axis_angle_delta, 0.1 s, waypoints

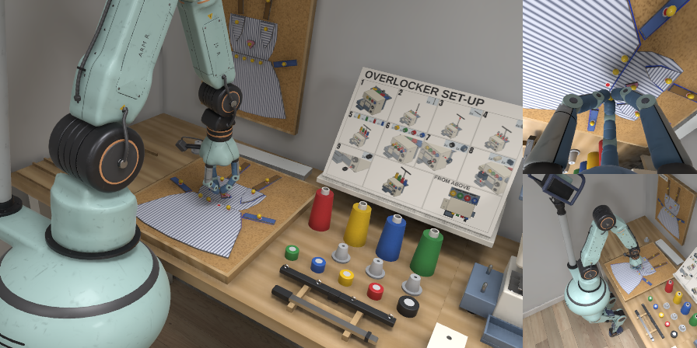R 312 -29 57, 9 3 -100, 100 -3 9, 4, tips 0 -8 146, 10 5 147, -10 5 147. Base. Camera -525 -574 668, 78 40 -49, 50 -86 9

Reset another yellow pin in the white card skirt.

position: 0.0 -0.1 -0.5; rotation: 0.35 0.94 0.03 0.4; gripper: 0.0; thumb: 0.0 0.8 -0.4; index: -1.5 -0.6 -0.8; middle: 1.5 -0.6 -0.8
base: 0.0 0.0 0.0
